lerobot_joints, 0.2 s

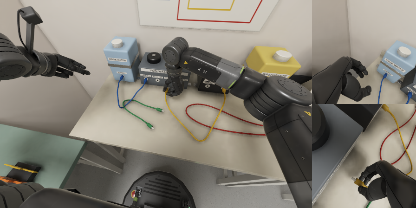R joints 91 6 -80 73 -101 99 -21, 534 55 56, 5 56 -83, -3 -83 -56, 8, tips 15 36 124, 24 61 125, 6 57 125, -11 43 56, -22 42 51. L joints 106 92 -79 134 65 -78 117, 440 371 211, 49 -41 -77, -52 -85 13, 29, tips 15 -25 124, 23 -69 125, 6 -69 125, -10 -40 66, -22 -39 59. Torso joints 206. Base. Head 12 46. Camera 135 19 483, 58 14 -80, 20 -98 -2
{"right_j1.pos": 90.9, "right_j2.pos": 5.7, "right_j3.pos": -80.4, "right_j4.pos": 73.0, "right_j5.pos": -101.0, "right_j6.pos": 98.9, "right_j7.pos": -20.9, "right_grip.pos": 8, "right_thumb_x.pos": 15.4, "right_thumb_y.pos": 35.9, "right_thumb_z.pos": 124.0, "right_index_x.pos": 24.1, "right_index_y.pos": 60.6, "right_index_z.pos": 125.3, "right_middle_x.pos": 6.5, "right_middle_y.pos": 56.9, "right_middle_z.pos": 124.8, "right_ring_x.pos": -10.5, "right_ring_y.pos": 43.4, "right_ring_z.pos": 55.5, "right_little_x.pos": -22.2, "right_little_y.pos": 42.1, "right_little_z.pos": 50.8, "left_j1.pos": 106.4, "left_j2.pos": 92.3, "left_j3.pos": -79.0, "left_j4.pos": 133.8, "left_j5.pos": 65.0, "left_j6.pos": -78.2, "left_j7.pos": 116.9, "left_grip.pos": 30, "left_thumb_x.pos": 15.0, "left_thumb_y.pos": -25.0, "left_thumb_z.pos": 124.1, "left_index_x.pos": 23.4, "left_index_y.pos": -68.6, "left_index_z.pos": 125.2, "left_middle_x.pos": 6.0, "left_middle_y.pos": -68.9, "left_middle_z.pos": 125.0, "left_ring_x.pos": -9.9, "left_ring_y.pos": -39.9, "left_ring_z.pos": 66.0, "left_little_x.pos": -21.7, "left_little_y.pos": -39.4, "left_little_z.pos": 59.2, "t1.pos": 206.3, "forward.pos": 0.0, "left.pos": 0.0, "turn_left.pos": 0.0, "pan.pos": 11.5, "tilt.pos": 45.9}

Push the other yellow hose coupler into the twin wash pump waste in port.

{"right_j1.pos": 90.4, "right_j2.pos": 5.5, "right_j3.pos": -80.3, "right_j4.pos": 68.6, "right_j5.pos": -101.1, "right_j6.pos": 97.5, "right_j7.pos": -23.5, "right_grip.pos": 0, "right_thumb_x.pos": 18.3, "right_thumb_y.pos": 62.7, "right_thumb_z.pos": 112.7, "right_index_x.pos": 21.5, "right_index_y.pos": 46.6, "right_index_z.pos": 120.2, "right_middle_x.pos": 5.1, "right_middle_y.pos": 44.5, "right_middle_z.pos": 118.4, "right_ring_x.pos": -10.7, "right_ring_y.pos": 43.7, "right_ring_z.pos": 55.4, "right_little_x.pos": -21.6, "right_little_y.pos": 41.6, "right_little_z.pos": 51.2, "left_j1.pos": 106.4, "left_j2.pos": 92.4, "left_j3.pos": -79.0, "left_j4.pos": 133.8, "left_j5.pos": 65.0, "left_j6.pos": -78.2, "left_j7.pos": 116.9, "left_grip.pos": 30, "left_thumb_x.pos": 14.9, "left_thumb_y.pos": -24.3, "left_thumb_z.pos": 124.2, "left_index_x.pos": 24.2, "left_index_y.pos": -68.7, "left_index_z.pos": 125.3, "left_middle_x.pos": 6.2, "left_middle_y.pos": -68.9, "left_middle_z.pos": 124.5, "left_ring_x.pos": -10.0, "left_ring_y.pos": -39.9, "left_ring_z.pos": 65.6, "left_little_x.pos": -21.6, "left_little_y.pos": -39.5, "left_little_z.pos": 59.2, "t1.pos": 206.3, "forward.pos": 0.0, "left.pos": 0.0, "turn_left.pos": 0.0, "pan.pos": 11.5, "tilt.pos": 45.8}
